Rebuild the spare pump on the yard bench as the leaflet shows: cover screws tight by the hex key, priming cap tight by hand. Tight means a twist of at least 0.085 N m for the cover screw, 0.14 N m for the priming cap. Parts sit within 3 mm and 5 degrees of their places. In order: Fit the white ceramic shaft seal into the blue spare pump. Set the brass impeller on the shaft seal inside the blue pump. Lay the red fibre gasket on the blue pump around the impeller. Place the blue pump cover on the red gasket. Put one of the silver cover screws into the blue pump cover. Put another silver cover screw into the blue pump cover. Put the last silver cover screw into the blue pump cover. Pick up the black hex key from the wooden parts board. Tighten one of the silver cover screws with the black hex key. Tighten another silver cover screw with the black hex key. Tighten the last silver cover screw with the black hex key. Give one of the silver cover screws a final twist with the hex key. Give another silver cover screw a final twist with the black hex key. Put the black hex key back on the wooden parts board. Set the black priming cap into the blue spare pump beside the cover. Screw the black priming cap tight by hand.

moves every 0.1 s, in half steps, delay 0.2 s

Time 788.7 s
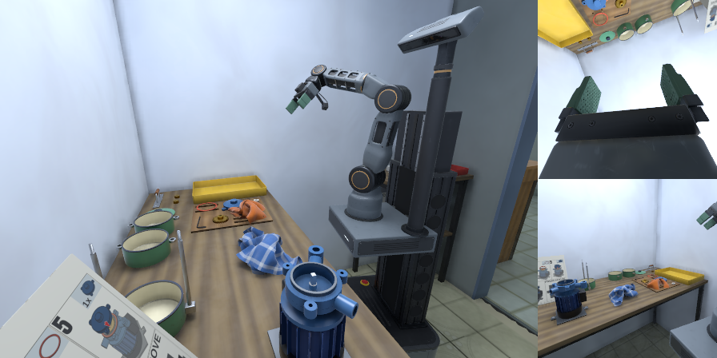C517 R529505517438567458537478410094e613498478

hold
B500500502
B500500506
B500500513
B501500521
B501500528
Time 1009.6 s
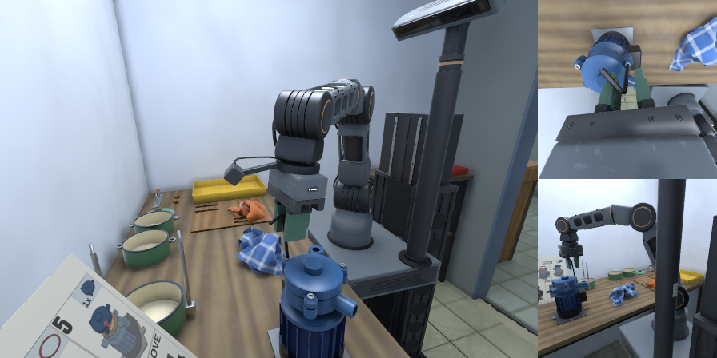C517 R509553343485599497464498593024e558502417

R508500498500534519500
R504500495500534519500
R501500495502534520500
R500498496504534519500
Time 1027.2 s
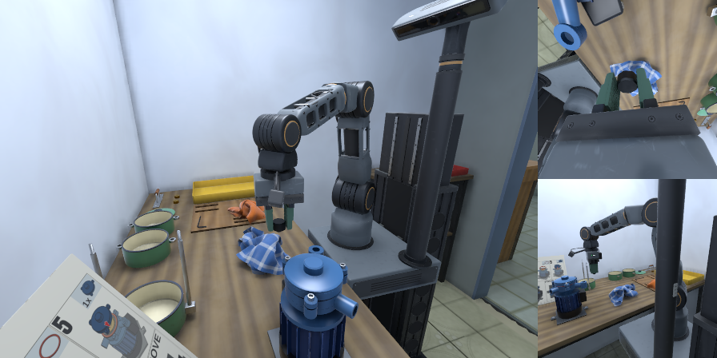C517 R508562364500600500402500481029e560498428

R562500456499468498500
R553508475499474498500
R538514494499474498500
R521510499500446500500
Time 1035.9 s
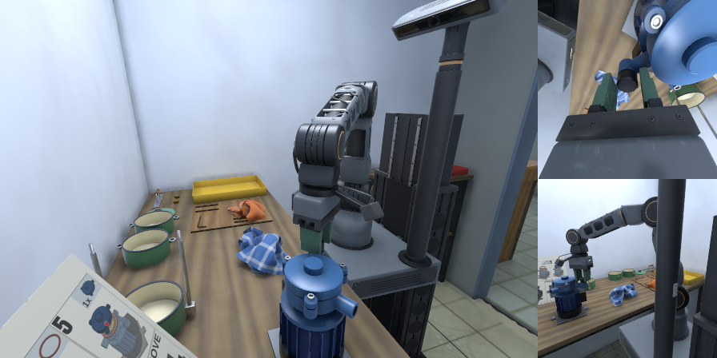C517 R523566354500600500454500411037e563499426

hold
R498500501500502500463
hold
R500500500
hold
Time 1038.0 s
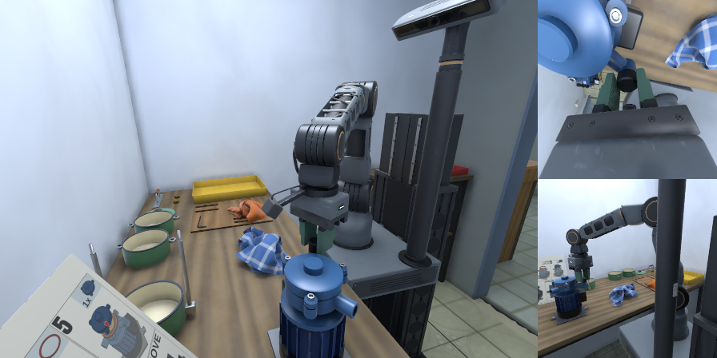C517 R523566354500600500452500587028e563499426

R500500500501612502500
R500500500501612502500
R498500501500612500500
R498500501500612500500
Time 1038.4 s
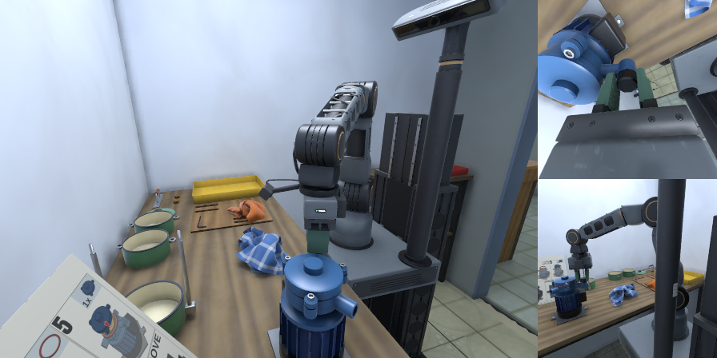C517 R523566354500600500532500595028e563499426

R498500501501612502500
R498500501500612500500
R498500501500612500500
R498500501501612502500
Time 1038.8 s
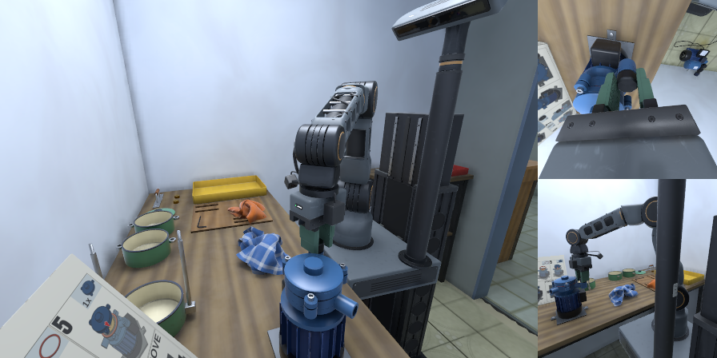C517 R523566354500600500591500540028e563499426

R500500500500586500500
R500500500500542500500
hold
hold
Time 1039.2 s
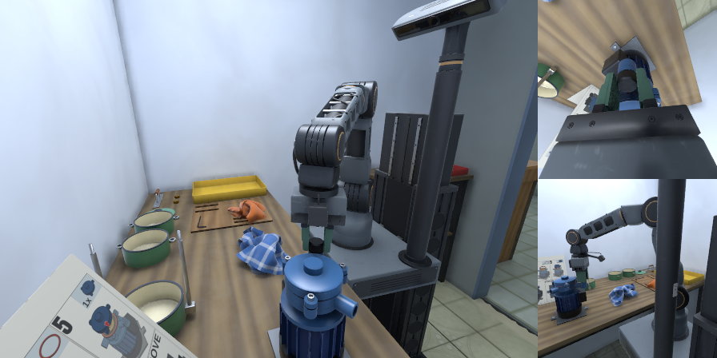C517 R523566354500600500596500473028e563499426

R500500500500500500510
R500500500500500500509
hold
hold
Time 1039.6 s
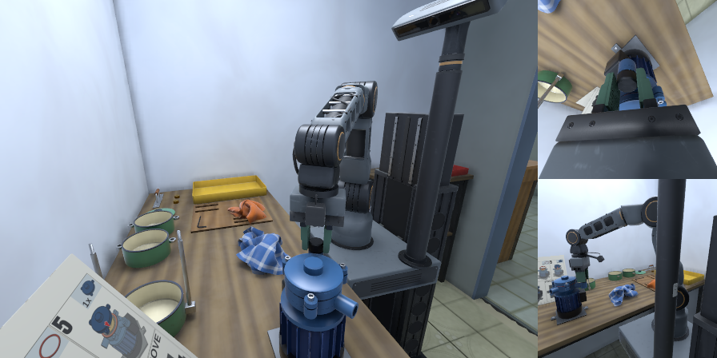C517 R523566354500600500596500471034e563499426

R500498500500492500500
R500498500500454500500
R501500502500412500500
R501500502500392500500
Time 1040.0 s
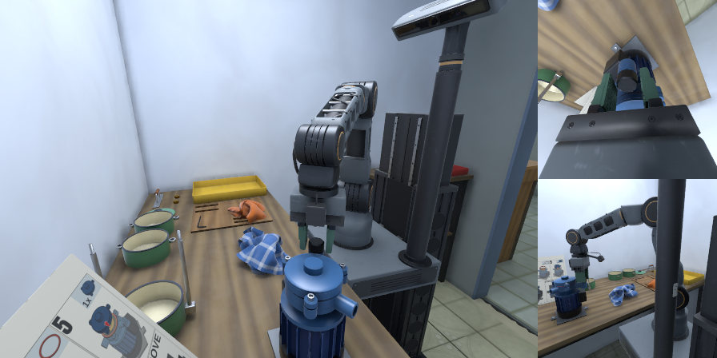C517 R523566354500600500599500485037e563499426

R500500500500388500500
R500500500500390500500
R500500500502390499500
R500500500502388499500
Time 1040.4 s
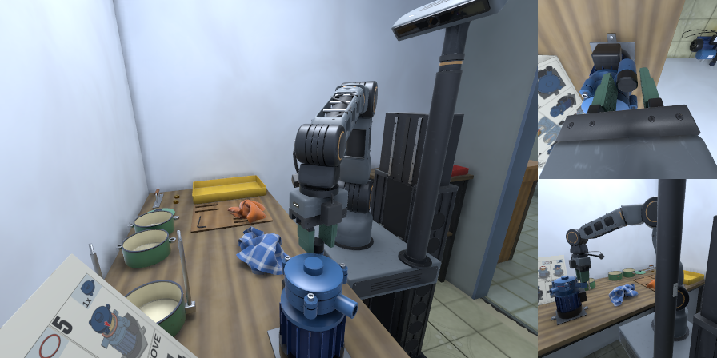C517 R523566354500600500579500561037e563499426

R500500500500388500500
R499500503499388498500
R499500503499388498500
R500500500500388500500
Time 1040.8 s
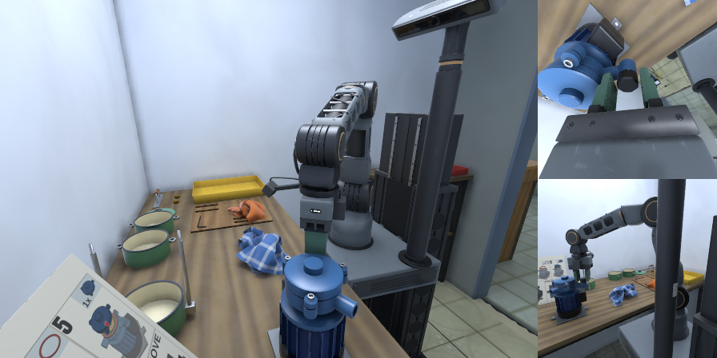C517 R523566354500600500508500600037e563499426

R500500500500390500500
R500500500500388500500
R498500501500388500500
R500500500500388500500
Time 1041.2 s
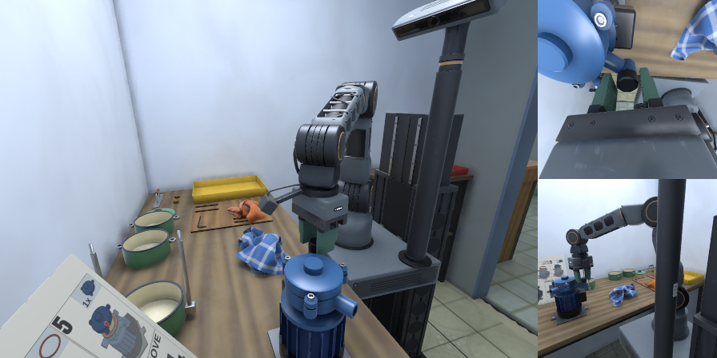C517 R523566354500600500432500573037e563499426

R500500500500388500500
R500500500502388499500
R500500500502390499500
R500500500500388500500
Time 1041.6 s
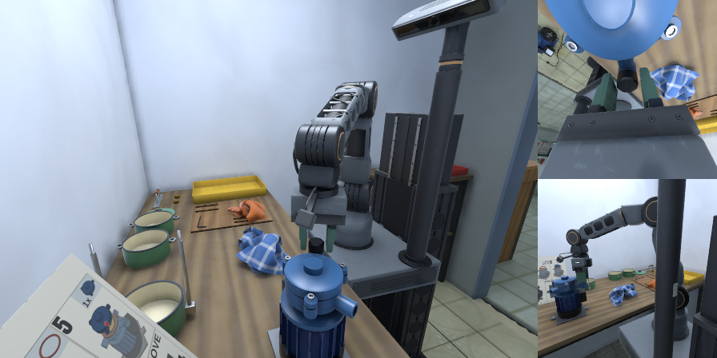C517 R523566354500600500400500499037e563499426

R500498500499390498500
R500498500500390500500
R497500499500396500500
R500500500500434500500
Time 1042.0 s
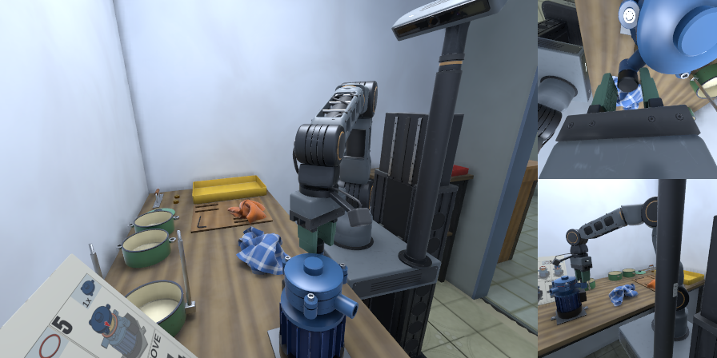C517 R523566354500600500433500426037e563499426

R500500500500476500500
hold
R500500500500500500463
hold
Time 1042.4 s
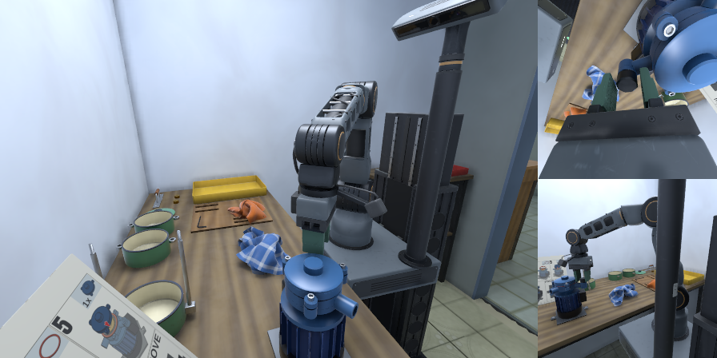C517 R523566354500600500458500409037e563499426

hold
hold
hold
hold
R498500501500508500500
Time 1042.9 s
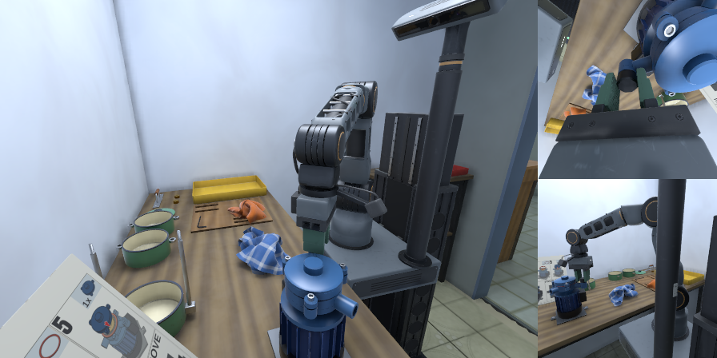C517 R523566354500600500458500409029e563499426

R498500501500546500500
R500500500500588500500
R500500500500608500500
R500500500500612500500
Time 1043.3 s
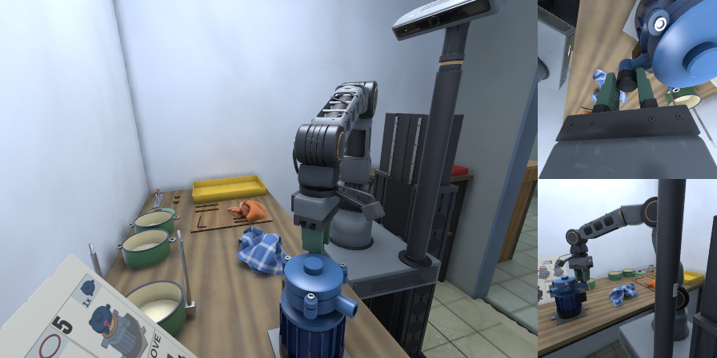C517 R523566354500600500424500435028e563499426

R500500500500612500500
R500500500501612502500
R500500500501612502500
R500500500501612502500
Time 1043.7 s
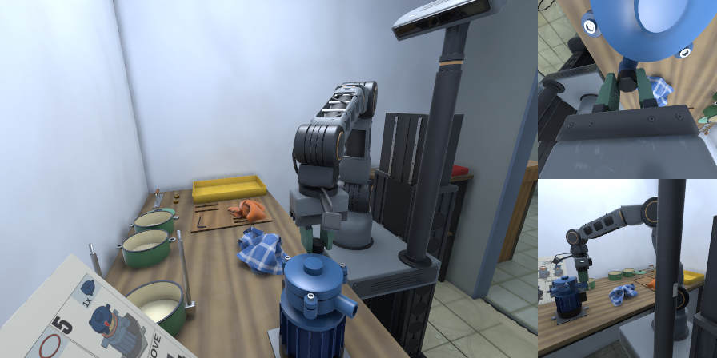C517 R523566354500600500400500503028e563499426

R500500500501612502500
R500500500501612502500
R500500500501610502500
R500500500501612502500
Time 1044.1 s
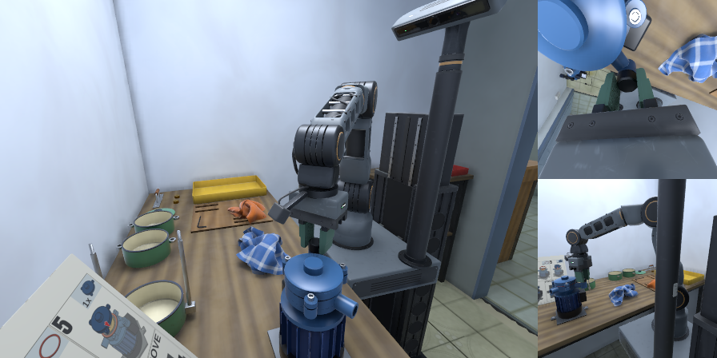C517 R523566354500600500435500576028e563499426

R500500500501612502500
R500500500501612502500
R500500500501612502500
R500500500503612501500
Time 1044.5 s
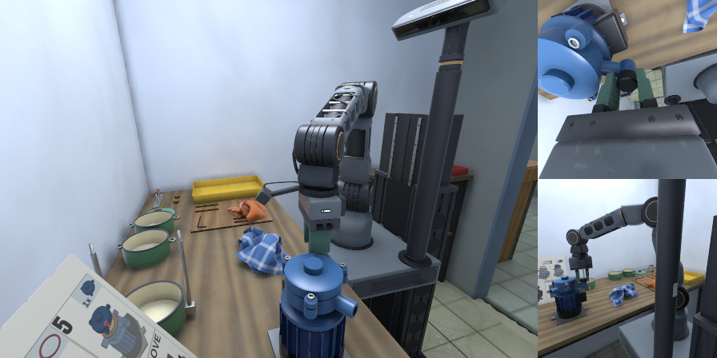C517 R523566354500600499512501599028e563499426

R500500500502610499500
R500500500500612500500
R500500500500612500500
R500500500500612500500
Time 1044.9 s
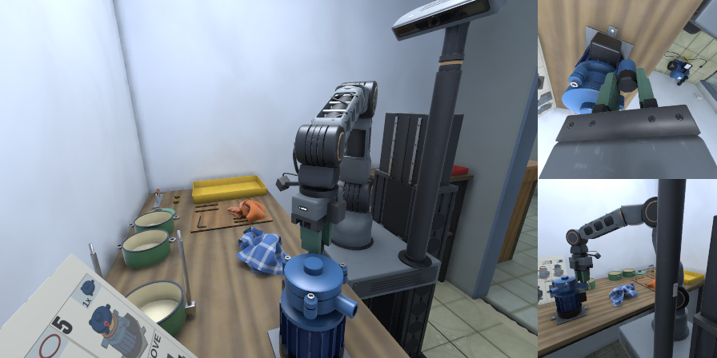C517 R523566354500600500587500549028e563499426

R500500500500610500500
R500500500500604500500
R500500500500566500500
R500500500500524500500
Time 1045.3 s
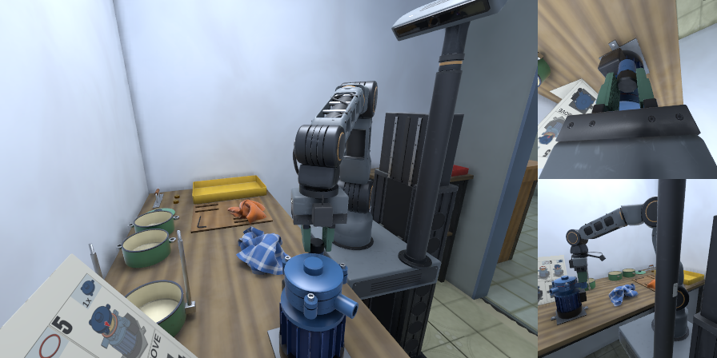C517 R523566354500600500598500481028e563499426

hold
hold
R500500500500500500510
R500500500500500500509
hold
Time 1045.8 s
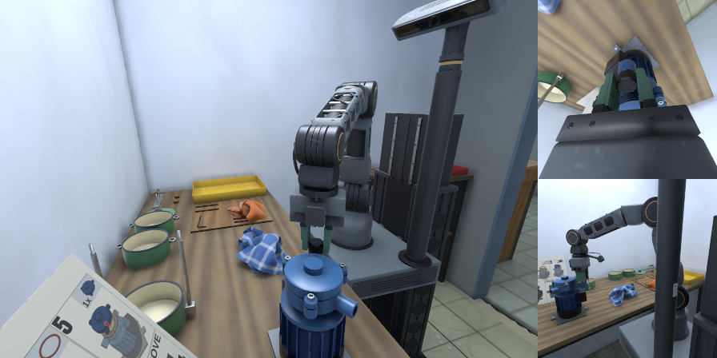C517 R523566354500600500596500471028e563499426

hold
R500500500500492500500
R500500500500456500500
R500500500500418500500
